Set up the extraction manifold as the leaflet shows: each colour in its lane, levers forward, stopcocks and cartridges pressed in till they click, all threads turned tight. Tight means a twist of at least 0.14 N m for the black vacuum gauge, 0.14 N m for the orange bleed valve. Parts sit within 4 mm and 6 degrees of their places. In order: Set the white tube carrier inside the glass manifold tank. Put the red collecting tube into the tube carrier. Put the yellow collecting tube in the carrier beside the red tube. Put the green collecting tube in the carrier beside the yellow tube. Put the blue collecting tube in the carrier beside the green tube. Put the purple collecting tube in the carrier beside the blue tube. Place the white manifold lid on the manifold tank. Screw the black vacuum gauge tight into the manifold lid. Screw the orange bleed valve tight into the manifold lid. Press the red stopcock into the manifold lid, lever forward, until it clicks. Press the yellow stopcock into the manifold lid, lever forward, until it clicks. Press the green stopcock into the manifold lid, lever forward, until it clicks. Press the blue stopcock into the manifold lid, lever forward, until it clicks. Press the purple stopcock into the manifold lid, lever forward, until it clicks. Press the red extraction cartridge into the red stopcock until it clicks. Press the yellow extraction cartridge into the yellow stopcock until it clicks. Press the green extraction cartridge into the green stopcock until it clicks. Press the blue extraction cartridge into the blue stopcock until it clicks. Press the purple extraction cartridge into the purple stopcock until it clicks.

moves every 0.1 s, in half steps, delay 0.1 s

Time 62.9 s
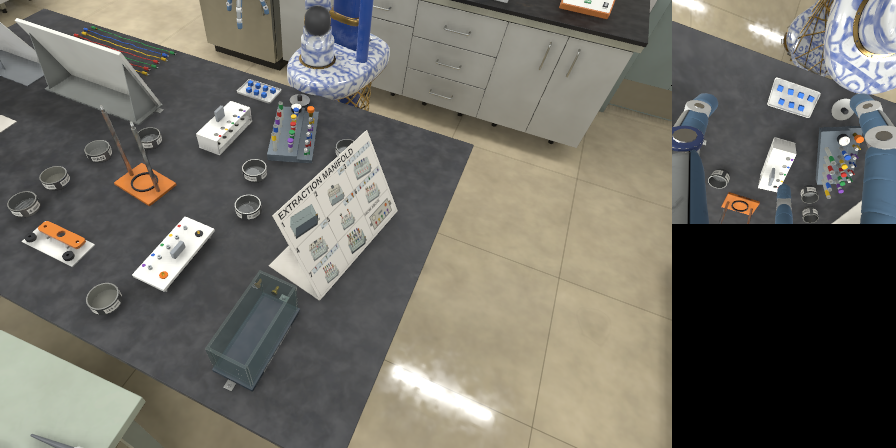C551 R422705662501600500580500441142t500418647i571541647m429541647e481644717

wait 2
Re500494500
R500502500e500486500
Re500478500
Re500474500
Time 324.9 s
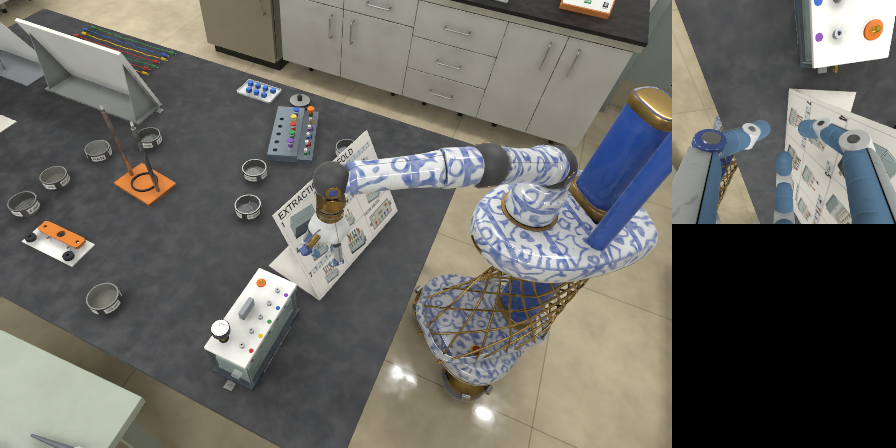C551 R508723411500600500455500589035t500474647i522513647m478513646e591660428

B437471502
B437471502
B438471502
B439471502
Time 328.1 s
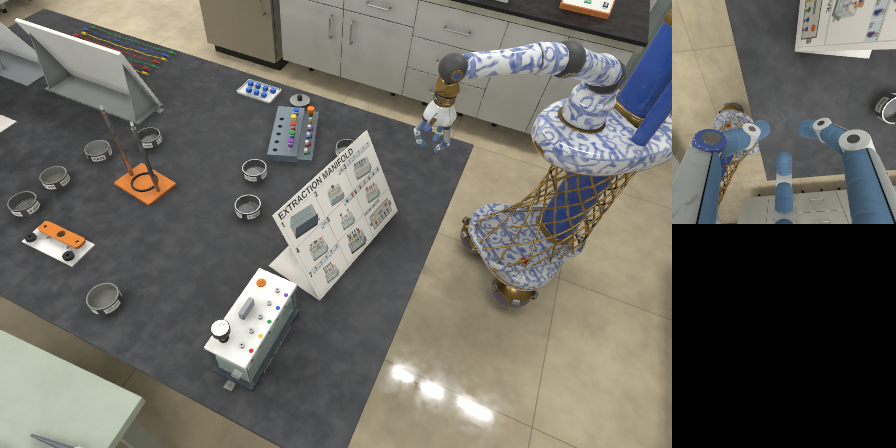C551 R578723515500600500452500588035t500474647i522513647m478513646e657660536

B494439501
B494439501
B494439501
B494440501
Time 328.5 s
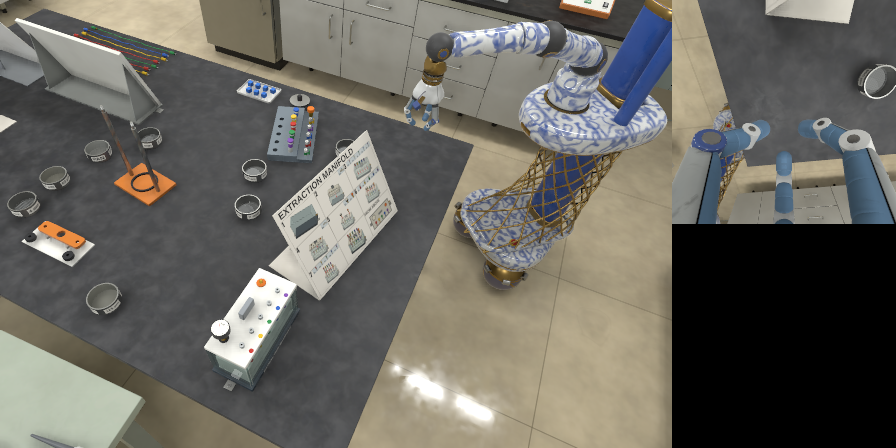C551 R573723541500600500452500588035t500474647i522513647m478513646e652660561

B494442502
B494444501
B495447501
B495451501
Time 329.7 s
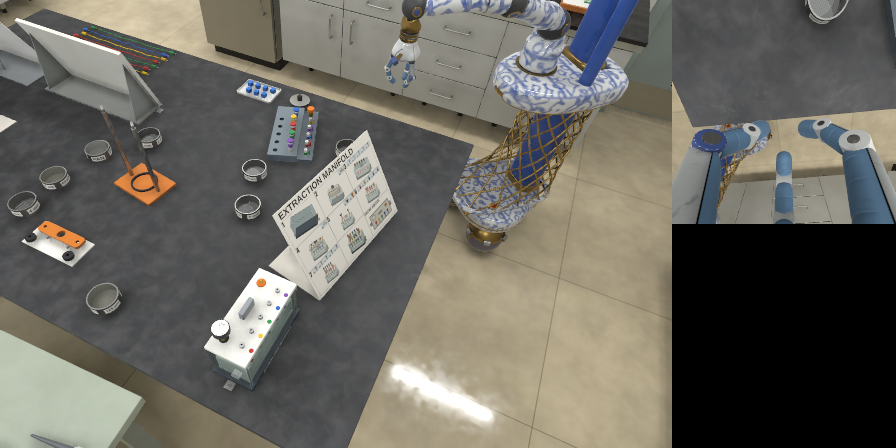C551 R563723592500600500451500587035t500474647i522513647m478513646e642660610

B502497500
B507494501
B513491501
B518487500
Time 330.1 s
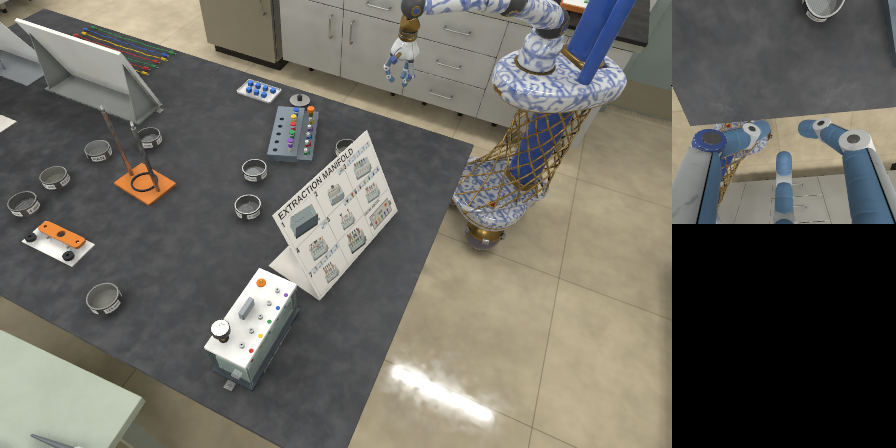C551 R560723593500600500451500587035t500474647i522513647m478513646e639660611

B523483501
B527480501
B531477501
B535474502
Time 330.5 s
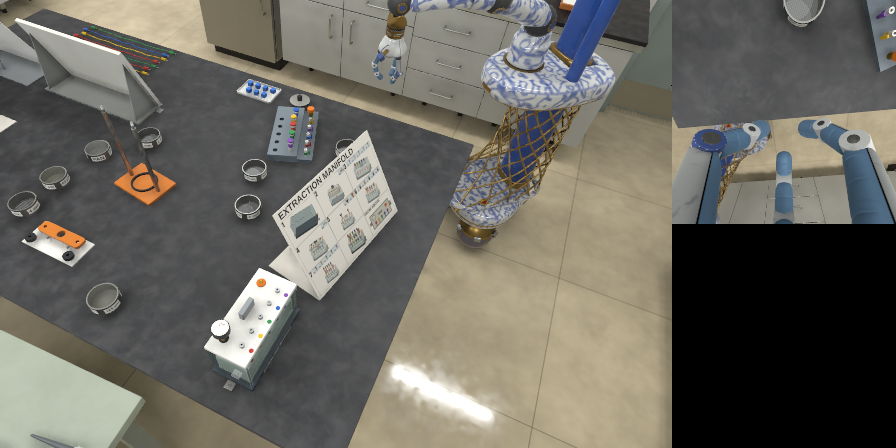C551 R548723597500600500451500587035t500474647i522513647m478513646e626660616

B538472502
B540470502
B542469502
B542469502
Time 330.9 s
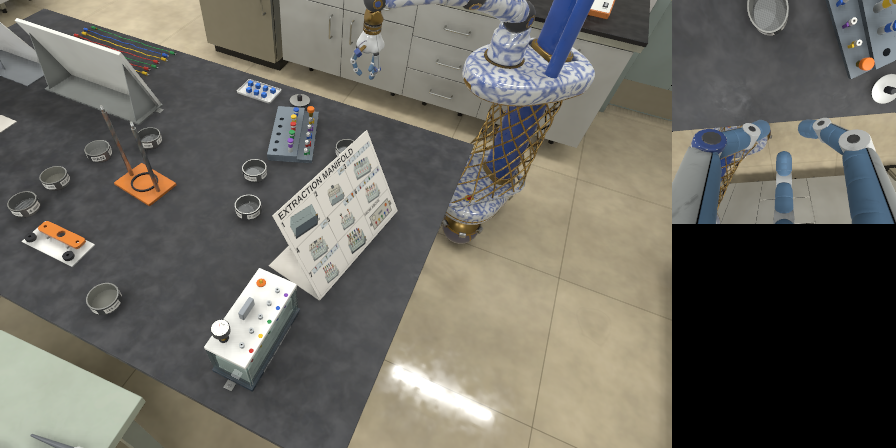C551 R529723602500600500451500587035t500474647i522513647m478513646e606660622

B541469501
B540469501
B539471502
B537473502
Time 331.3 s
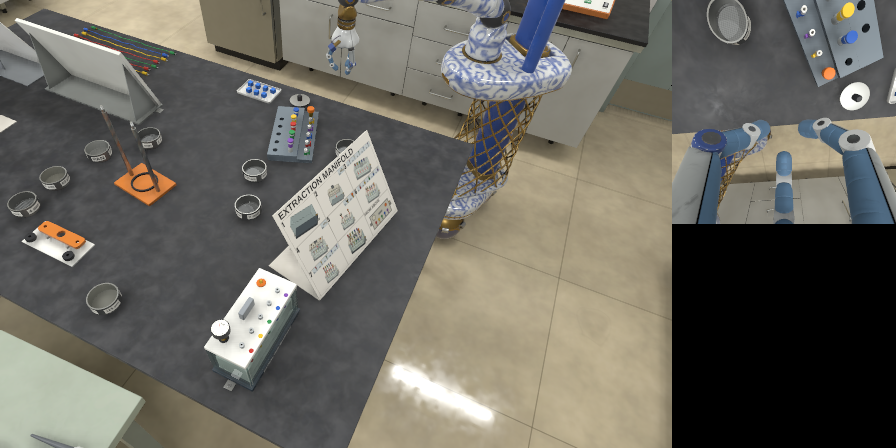C551 R508723609500600500450500587035t500474647i522513647m478513646e585660629

B533475501
B529478501
B525482501
B520485501
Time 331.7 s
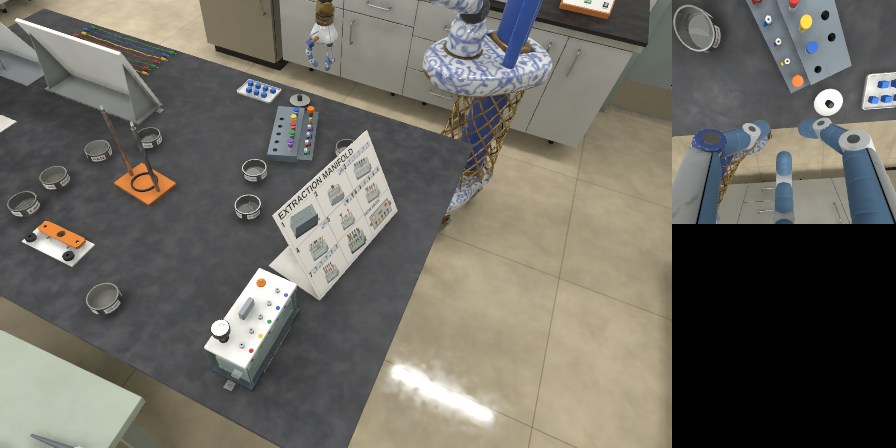C551 R492723614500600500450500587035t500474647i522513647m478513646e570660633

B515489501
B510493500
hold
hold
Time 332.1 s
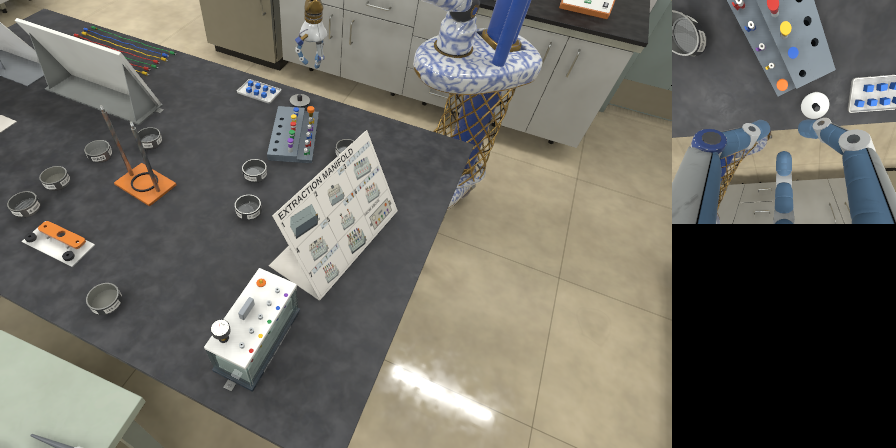C551 R485723615500600500450500587035t500474647i522513647m478513646e565660635

hold
hold
hold
R500510498500476500500
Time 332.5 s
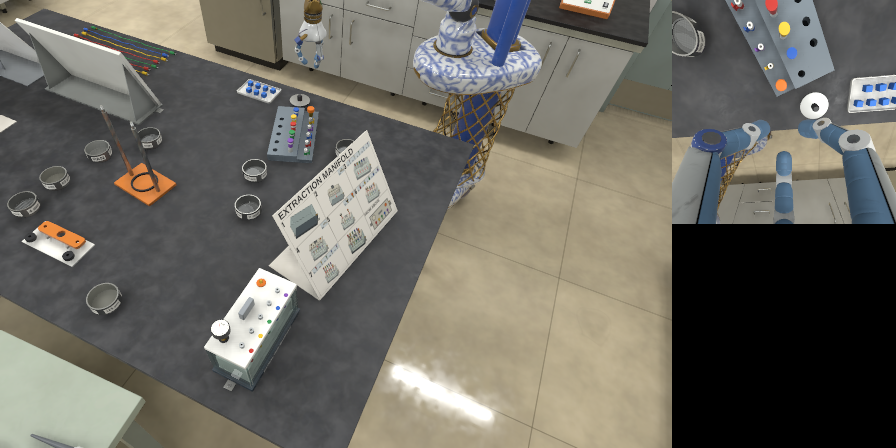C551 R486723615500600500450500586035t500474647i522513647m478513646e565660635

R499520496500450500500
R499526494500436500500
R498528492500430500500
R498530492500428500500
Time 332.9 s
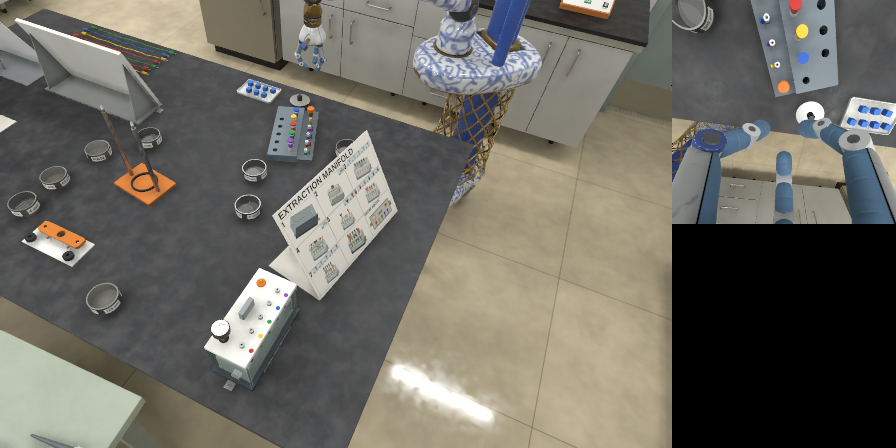C551 R485727614500600500422500562035t500474647i522513647m478513646e564661635

R498530492500428500500
R499528494500428500500
R499528494500428500500
R497530495500428502500
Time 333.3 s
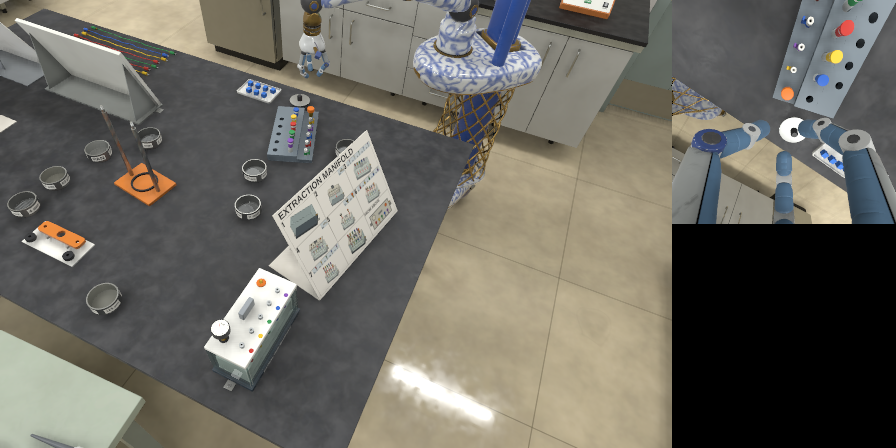C551 R485734613500600500401500513035t500474647i522513647m478513646e563663636

R498530492500430502500
R498530492502428500500
R499530494502428500500e493516497
R497530495500428500500e495514497
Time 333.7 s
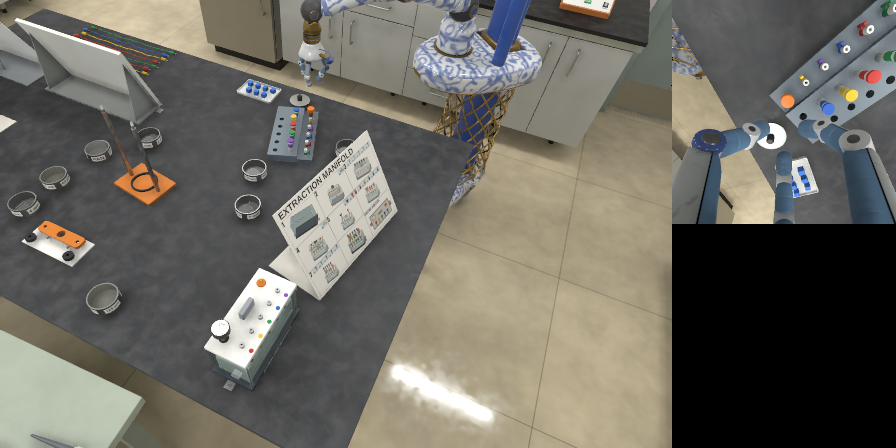C551 R485741611500600500408500460035t500474647i522513647m478513646e561665636

R498534492500430500500
R499552494500440500500
R499570494500452500500
R499568496500472500500
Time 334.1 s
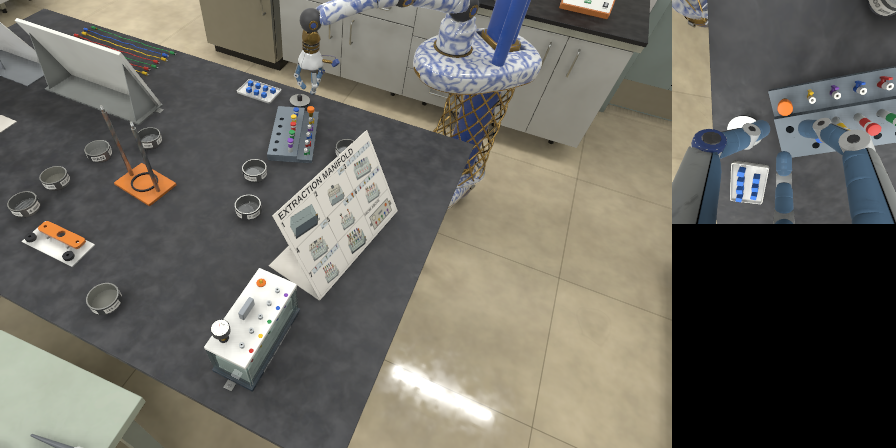C551 R484751610500600500437500422035t500474647i522513647m478513646e559670636

R498554500
R500530502
hold
hold
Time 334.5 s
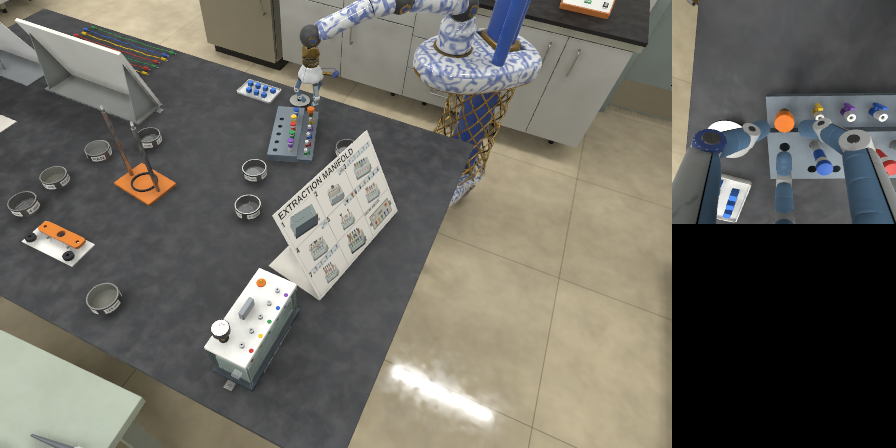C551 R484760610500600500443500418035t500474647i522513647m478513646e558674635

hold
hold
hold
R500516500500498500500
R500534500
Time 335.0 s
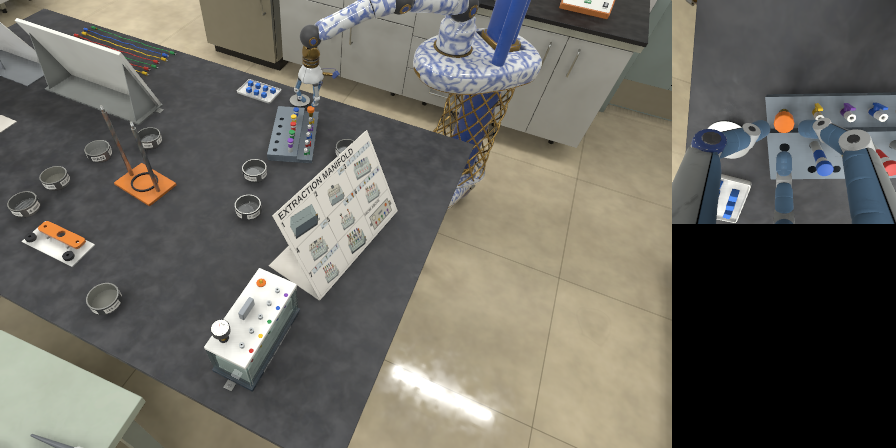C551 R484760610500600500443500418035t500474647i522513647m478513646e558674635

R498538498
R500534500
R500526500
R500518500
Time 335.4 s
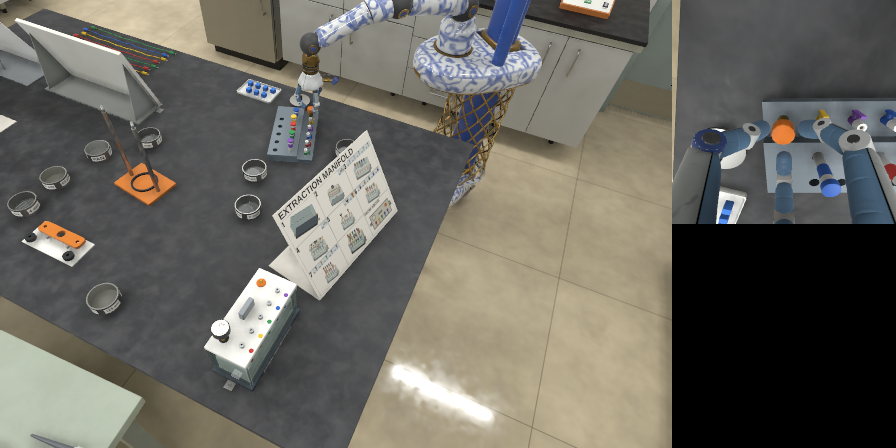C551 R484768610500600500444500417035t500474647i522513647m478513646e557679635

hold
R500502500
hold
Rt500505500i496498500m504498500
hold
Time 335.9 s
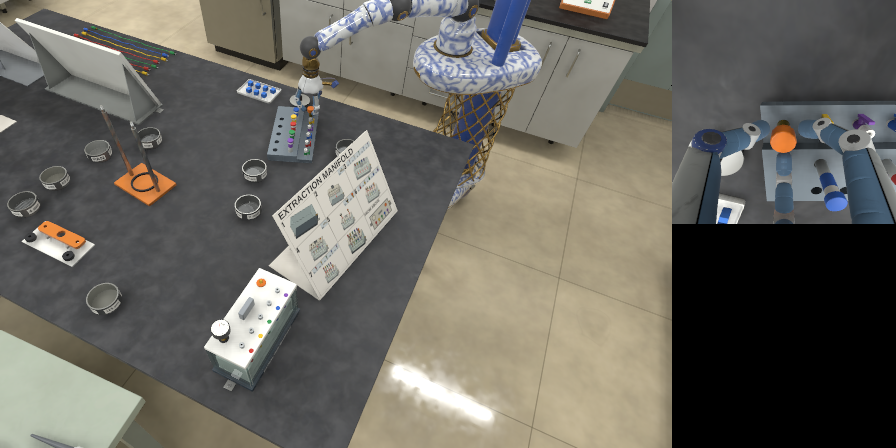C551 R484770610500600500444500417035t500475647i522513647m478513646e557679635

Rt500505500i496498500m504498500
Rt500505500i496497500m504497500
Rt500505500i496497500m504497500
Rt500500499i498499500m500499500
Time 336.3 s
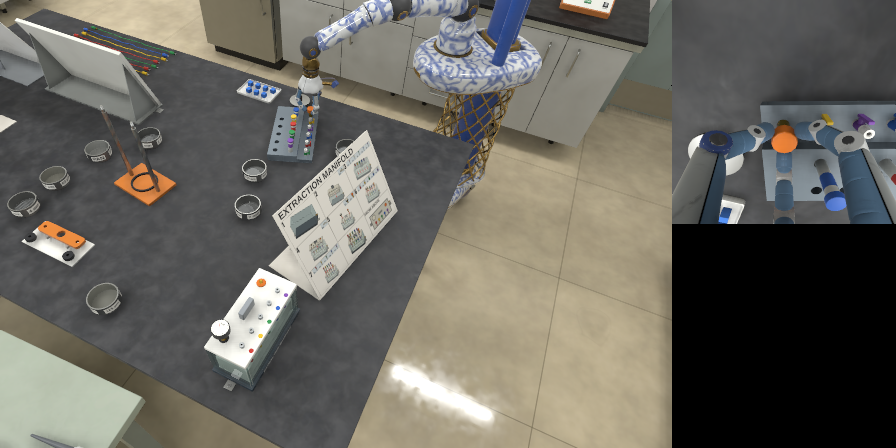C551 R484770610500600500444500417025t500481647i518510647m482511647e557679635

Rt500506497i492496496m508495496
Rt500512494i485491492m515491492
Rt500517492i480488488m521489488
Rm520489488
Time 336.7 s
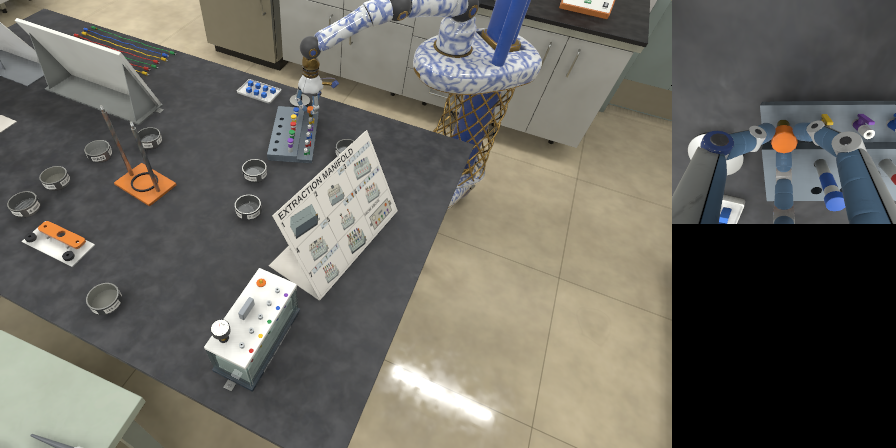C551 R484770610500600500444500417022t500482646i516510646m483509646e557679635

hold
hold
R500486500
R500472502
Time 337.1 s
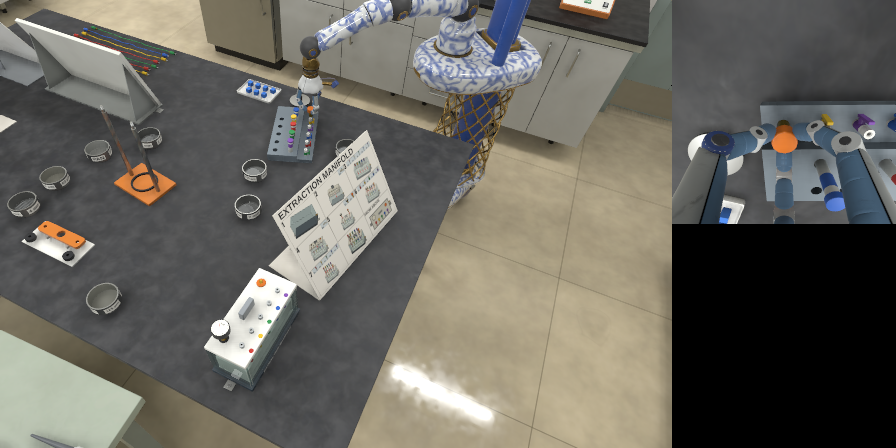C551 R484770610500600500444500417021t500482646i516509646m484510646e557679635

R502454502
R502438500
R500416500
R500400502500498500500
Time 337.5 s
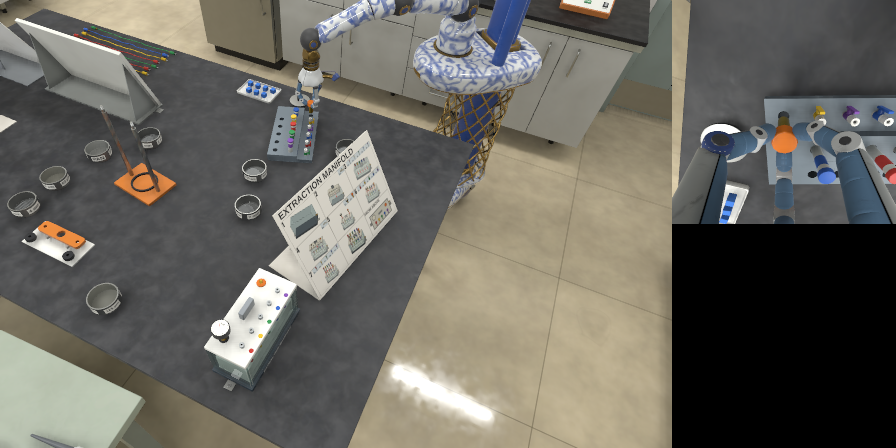C551 R484759610500600500444500417021t500482646i516509646m484510646e559671636

R505394503500486500500
R509398502500472500500
R515416501502452500500e519460504
R521436502502436500500e521462504
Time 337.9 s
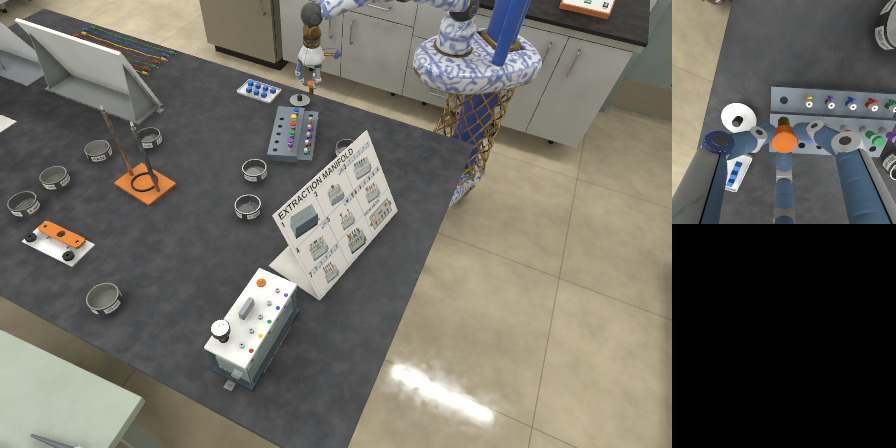C551 R485737610499600499457499410021t500482646i516509646m484509646e562661638

R523448501502430500500e520460508
R523452503502428498500e519464512
R523454503502426498500
R523454503500428500500
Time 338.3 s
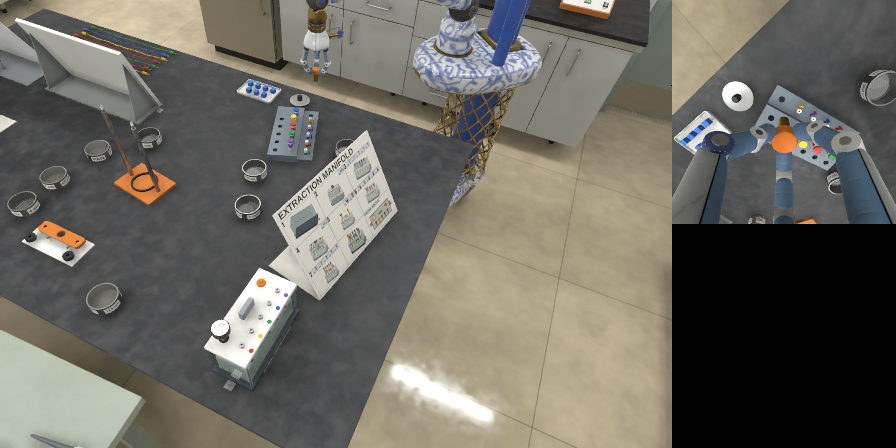C551 R490726610500600500509500400021t500482646i517509646m484510646e567652640

R521456504500434500500
R519462502502442500500
R510478500502466500500
R504492501500488500500
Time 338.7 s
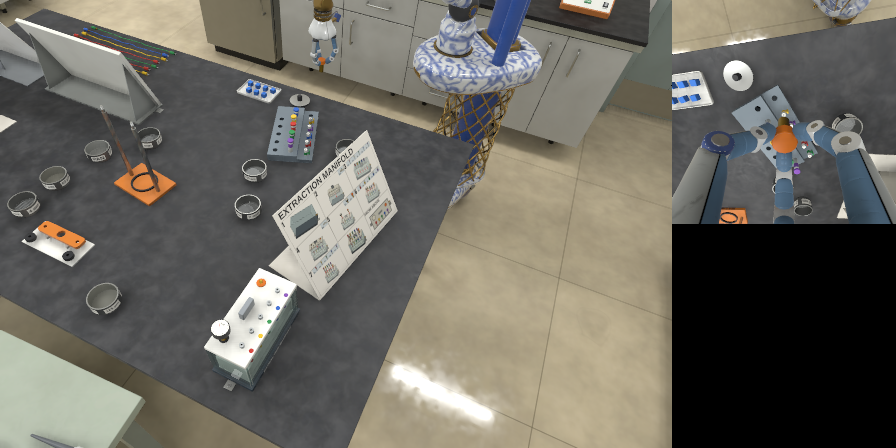C551 R494717611500600500552500415021t500482646i517509646m484510646e570647643

hold
hold
hold
B499502500
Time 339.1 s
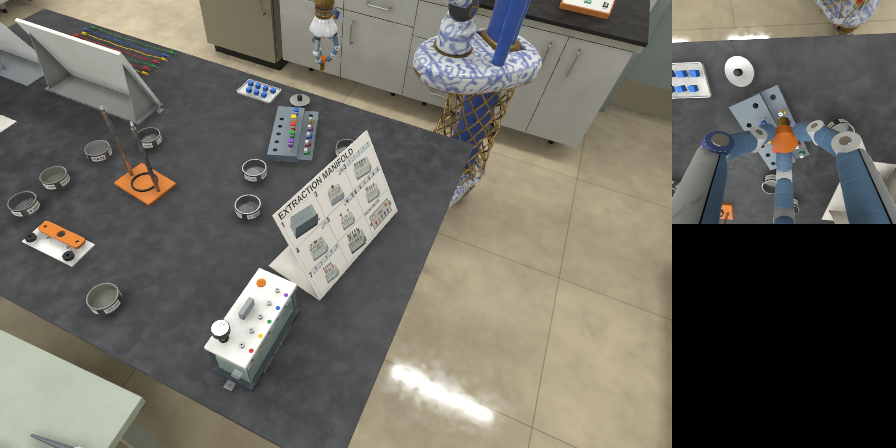C551 R495717611500600500554500416021t500482646i517509646m484510646e570646643

B496505500
B492509500
B489512499
B486516499
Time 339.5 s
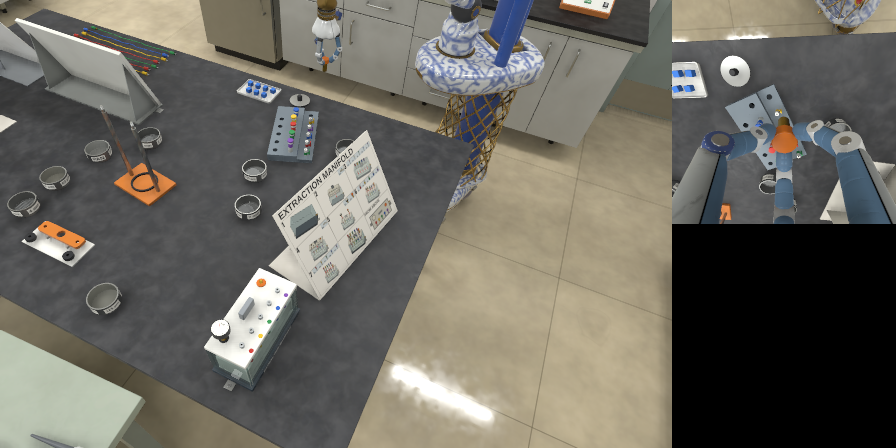C551 R499717609500600500554500416021t500482646i517509646m484510646e574646641

Ri480489488m518489489 B484519499
B481522499
B478525499
B476528498
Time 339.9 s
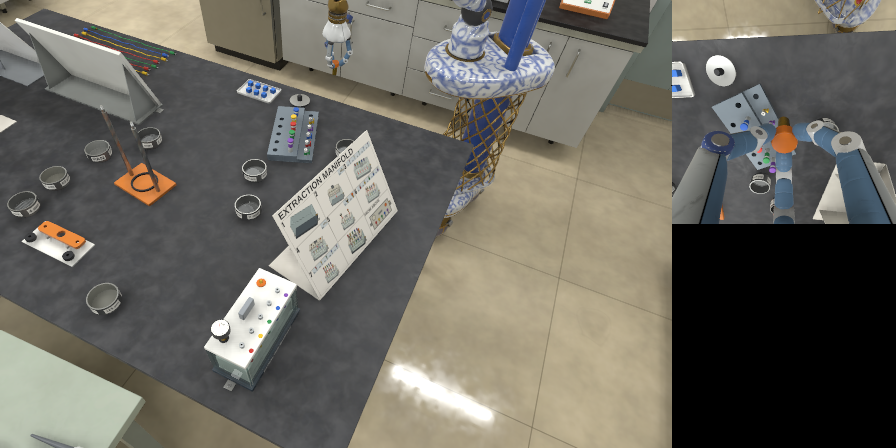C551 R509717603500600500553500415021t500482646i516509646m484509646e584646635

B474531498
B472533498
B471534498
B470535499
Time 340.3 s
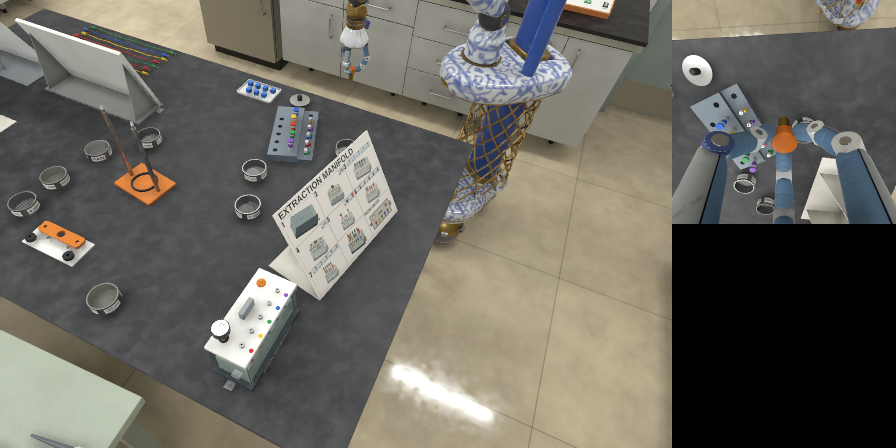C551 R524717594500600500553500415021t500482646i516509646m484509646e600646626

B469536499
B469537498
B469537498
B469536498
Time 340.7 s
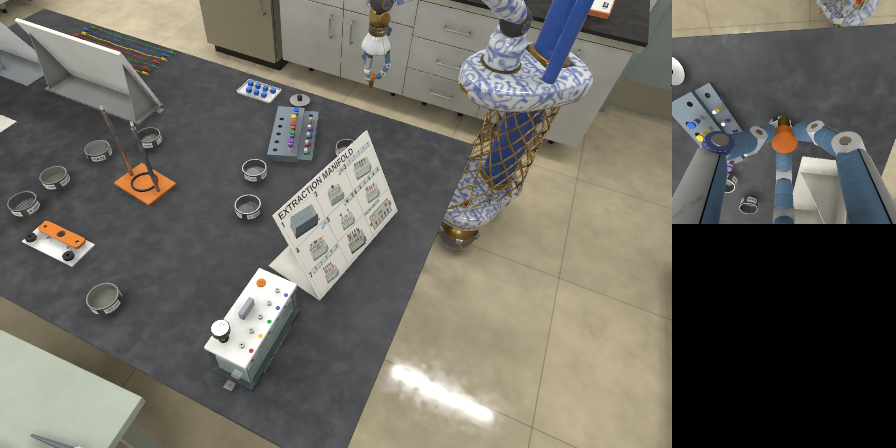C551 R541717584500600500552500415021t500482646i516509646m484509646e617646615

B469536498
B470535498
B471533498
B473531498
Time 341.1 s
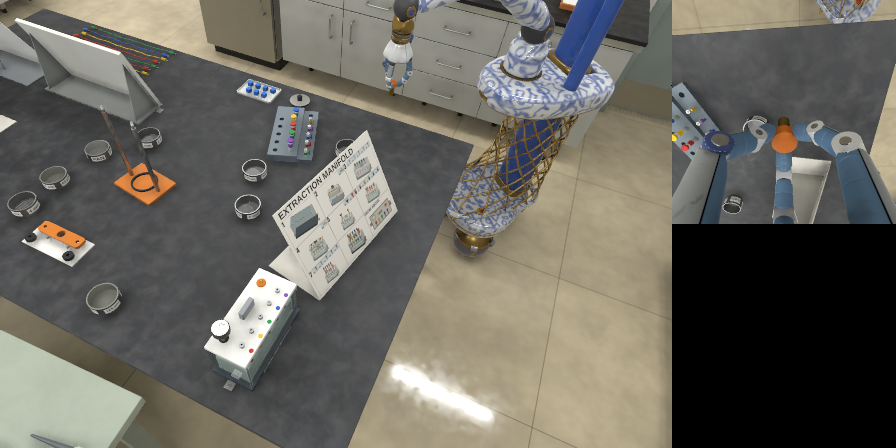C551 R558717575500600500552500415021t500482646i516509646m484509646e634646605

B475529499
B477527499
B479525499
B482521499
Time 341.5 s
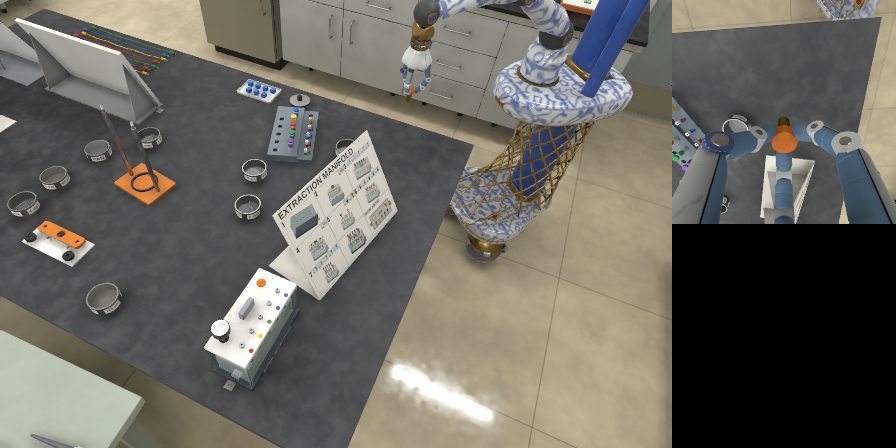C551 R571717567500600500552500414021t500482646i516509646m484509646e647646597

B485518499
B487515499
B490511499
B494507500
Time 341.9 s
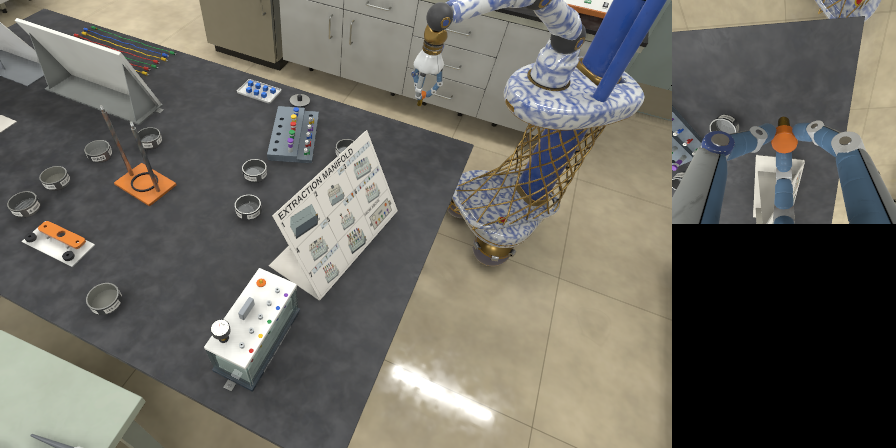C551 R578717563500600500551500414021t500482646i516509646m484509646e654646593

B497504500
B500504500
B503508501
B506516501
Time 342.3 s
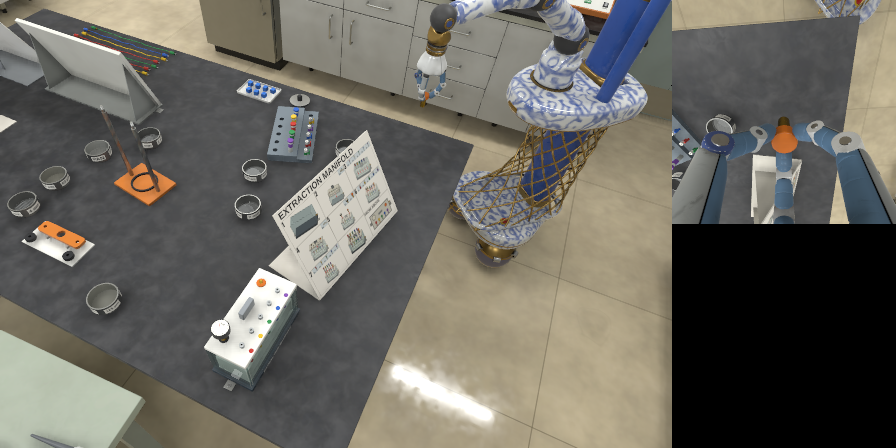C551 R579717561500600500551500414021t500482646i516509646m484509646e655646591

B509525501
B512533502
B514539503
R500500498 B516546503
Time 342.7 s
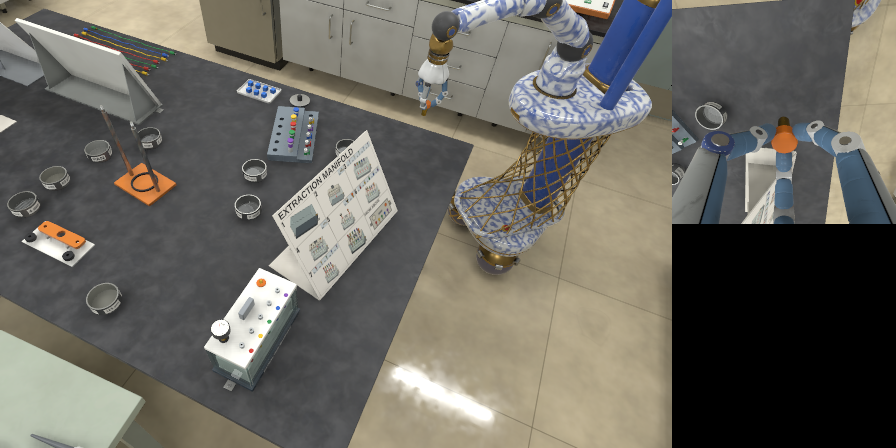C551 R579717545500600500552500415021t500482646i516509646m484509646e655646576

B518552503
B519557504
B521561505
B522564504
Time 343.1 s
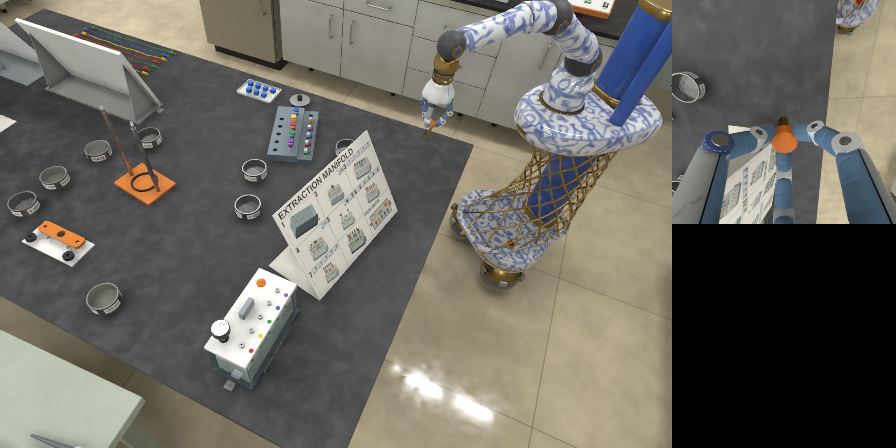C551 R579717518500600500553500415021t500482646i516509646m484509646e654646550

B523566504
B523567505
B523567505
B522565504
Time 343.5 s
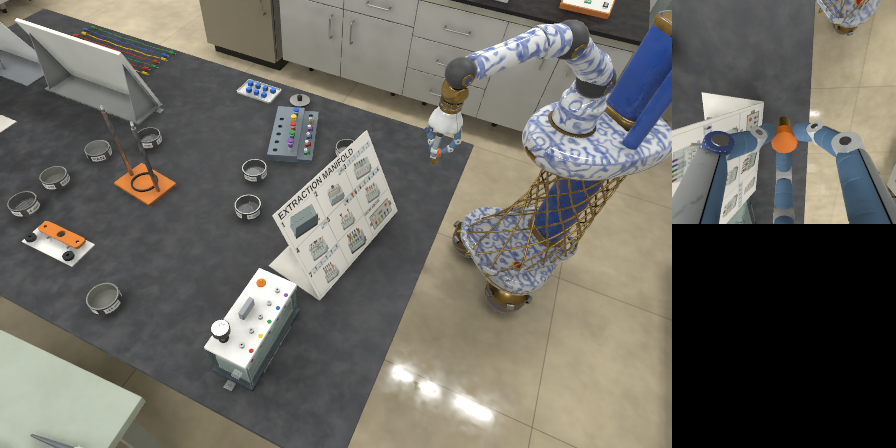C551 R580717486500600500554500416021t500482646i516509646m484509646e655646518

B521563504
B521560504
B519556504
B517550503
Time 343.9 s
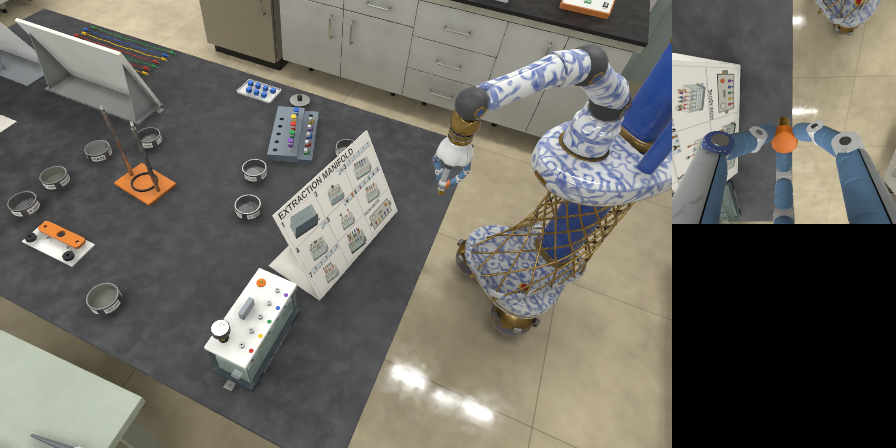C551 R580717456500600500555500417021t500482646i516509646m484509646e655646490

B515544503
B513538503
B511531502
B508523501
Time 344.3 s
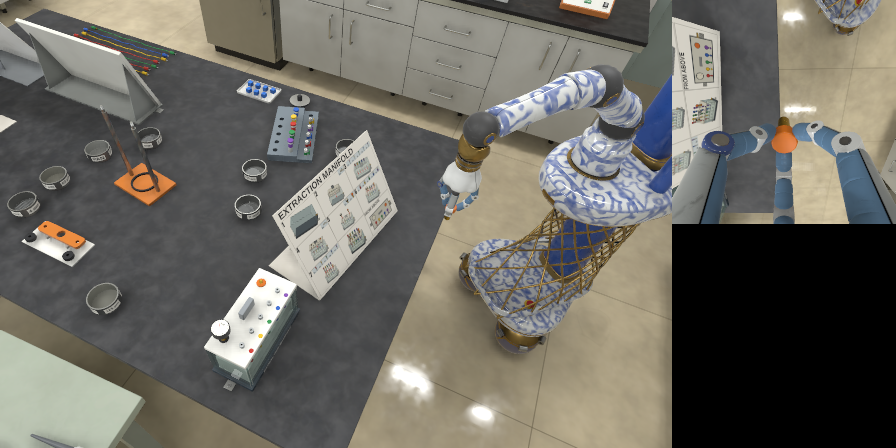C551 R582717438500600500556500417021t500482646i516509646m484509646e656646472

B505514501
B502506501
Rt500515493i481488488 B502502500
B505500499
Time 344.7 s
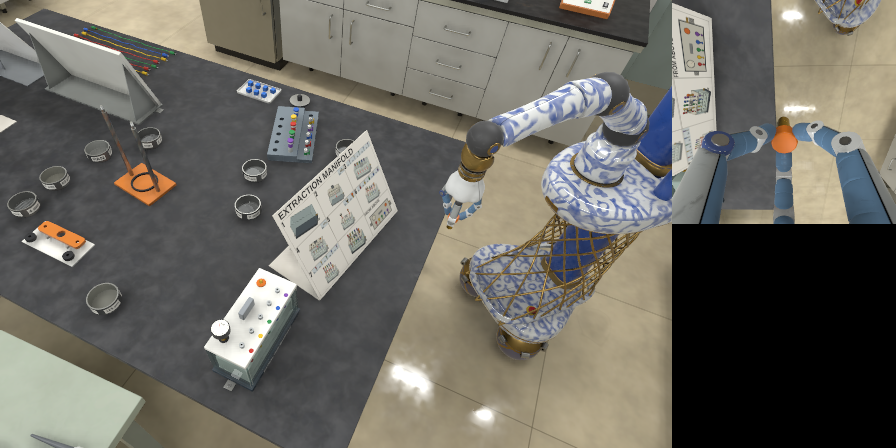C551 R582717434500600500556500417021t500482646i516509646m484509646e656646468

B509500499
B512501499
B515501499
B518501499
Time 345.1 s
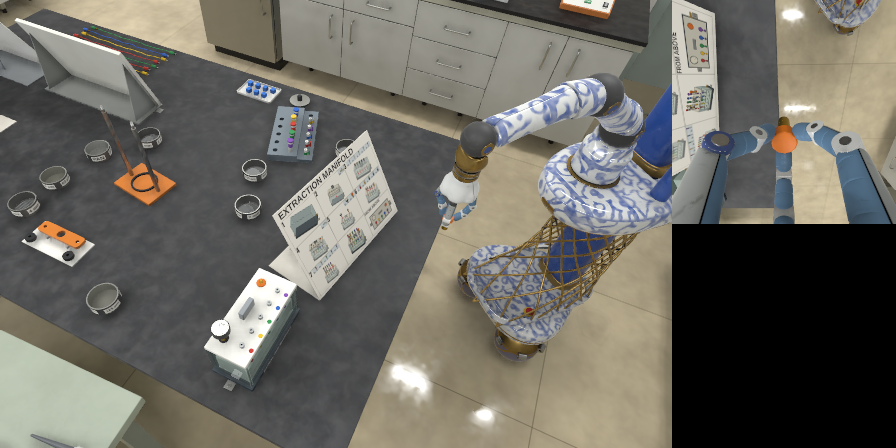C551 R577717432500600500556500417021t500482646i516509646m484509646e651646466

B522501498
B526502498
B529502498
B531502498
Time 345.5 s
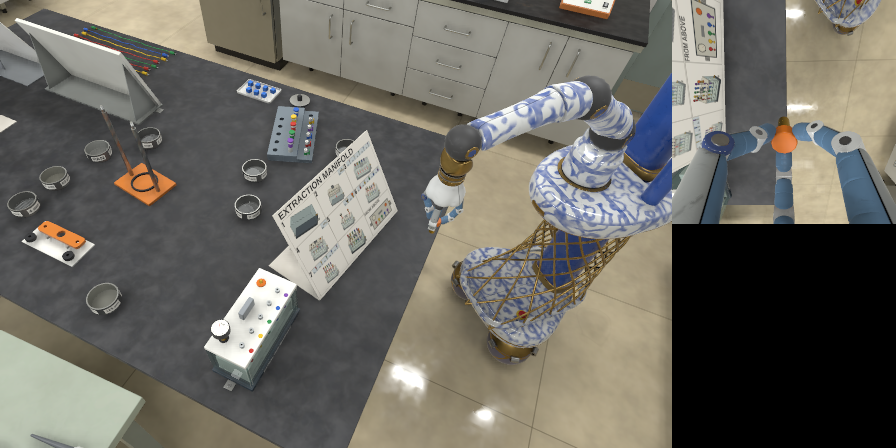C551 R566717428500600500555500417021t500482646i516509646m484509646e641646462

B534502498
B536503497
B538503497
B540503497
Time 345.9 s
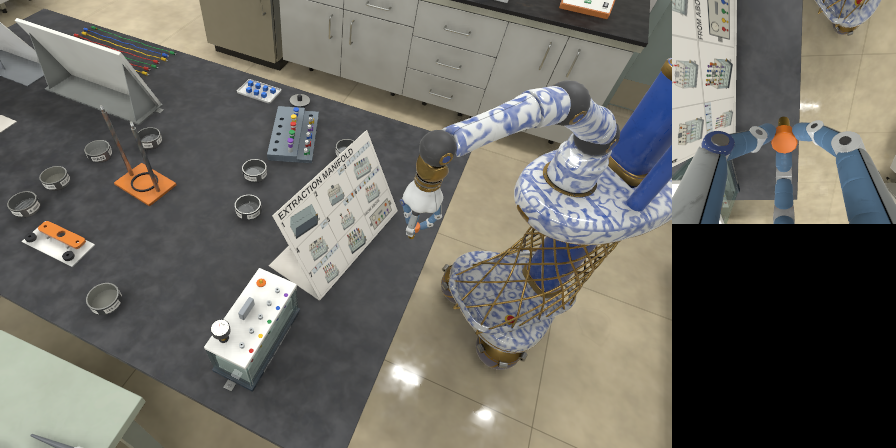C551 R552717423500600500554500416021t500482646i516509646m484509646e627646456

B542503497
B543503497
B544503497
B544503497
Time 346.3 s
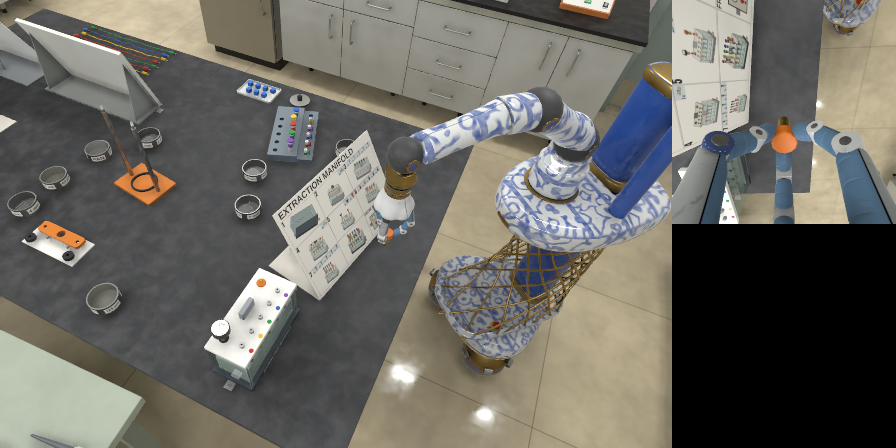C551 R534717417500600500554500416021t500482646i516509646m484509646e609646450

B544503496
B545503496
B545503497
B544503497
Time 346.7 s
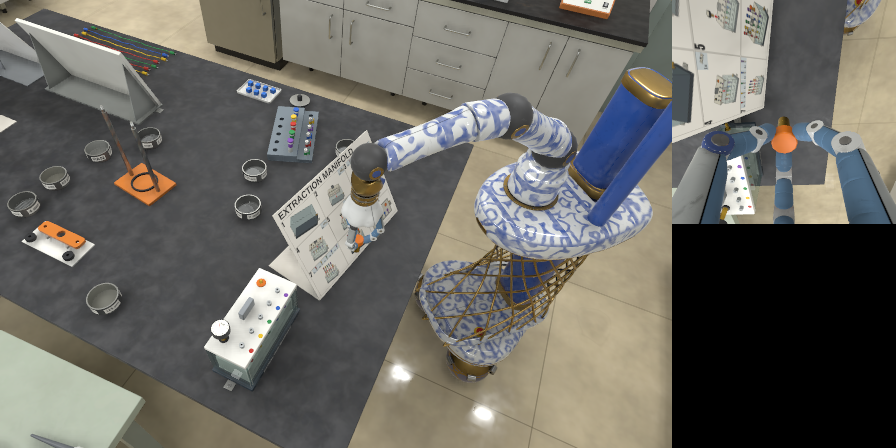C551 R515717411500600500553500415021t500482646i516509646m484509646e591646443

B543503497
B542503497
B540503497
B538503497
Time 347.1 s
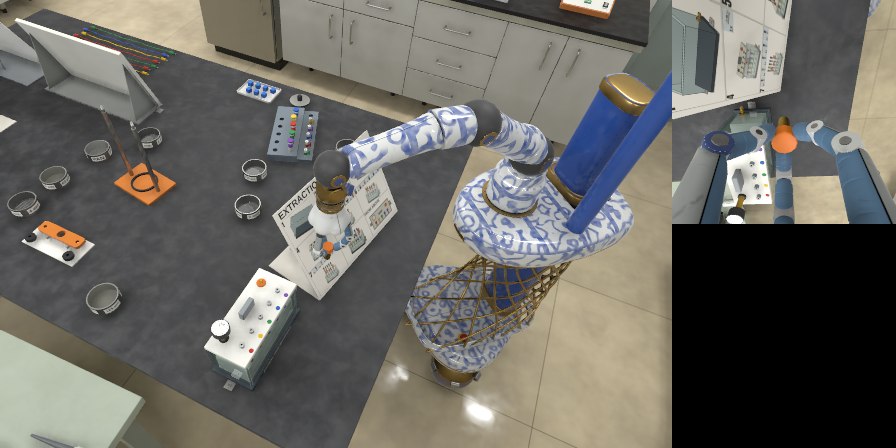C551 R498717406500600500552500415021t500482646i516509646m484509646e574646437

B536503497
B534503498
B532502498
B529502498
